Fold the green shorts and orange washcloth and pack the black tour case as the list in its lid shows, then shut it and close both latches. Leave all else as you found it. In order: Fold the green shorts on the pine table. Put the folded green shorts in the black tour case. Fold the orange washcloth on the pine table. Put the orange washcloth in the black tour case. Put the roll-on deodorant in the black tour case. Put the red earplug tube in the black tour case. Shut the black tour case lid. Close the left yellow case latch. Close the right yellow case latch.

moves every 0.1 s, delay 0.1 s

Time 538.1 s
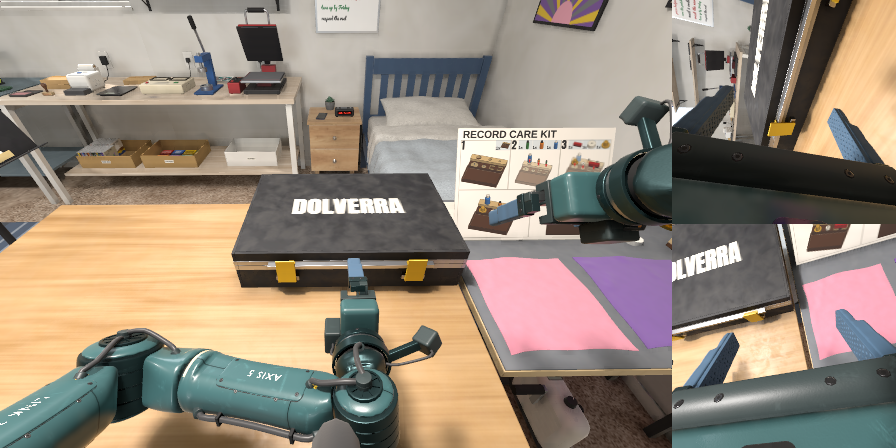C538 R572565333499574567600500501110e632543257 L507601331499534594501594466107e435593292 E500538

hold
hold
hold
hold
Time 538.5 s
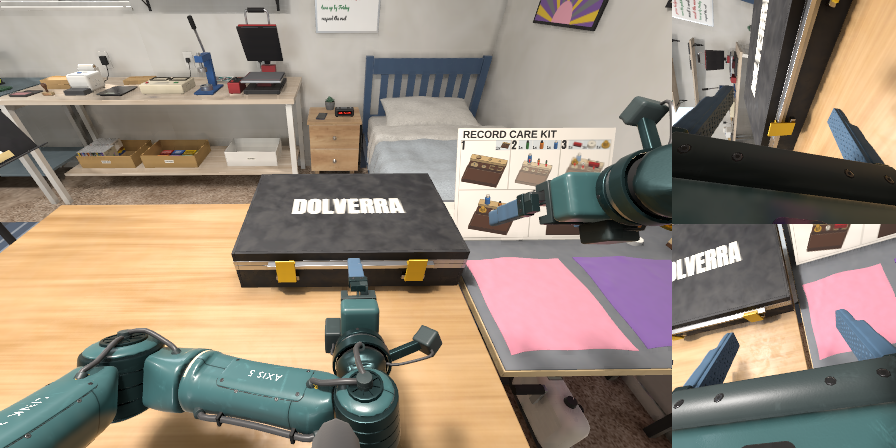C538 R572565333499574567600500501110e632543257 L507601331498534594501594466107e435593292 E500538

hold
hold
hold
hold
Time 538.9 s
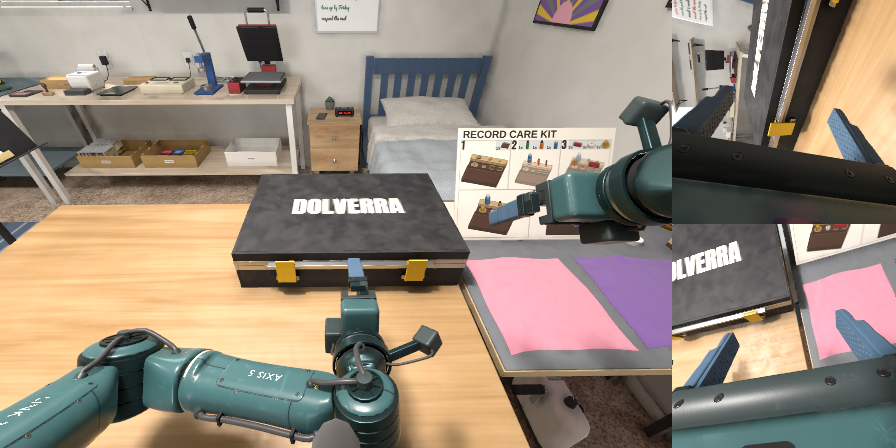C538 R572565333499574567600500501110e632543257 L507601331498534594501594466107e435593292 E500538

done
